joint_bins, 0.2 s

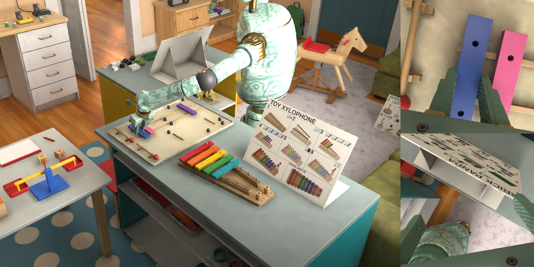R joints 58 126 -19 138 -86 86 -174, 327 -363 382, 41 -2 -91, -2 -100 1, 110. L joints 88 52 -102 57 -87 62 -61, 622 447 27, 25 -23 -94, -68 -74 0, 27. Torso joints 287. Base. Camera 196 2119 1127, 6 -83 -55, -100 -8 0

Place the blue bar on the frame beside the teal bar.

128 128 128 128 128 128 128 255 129 128 128 128 128 129 128 0 128 128 128 128
